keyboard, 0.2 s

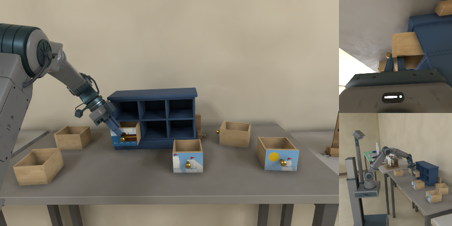R -211 309 771, 53 85 1, 7 -5 100, 9. Base. Camera 416, -2 30 95, 100 5 0

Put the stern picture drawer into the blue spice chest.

> w1 x8
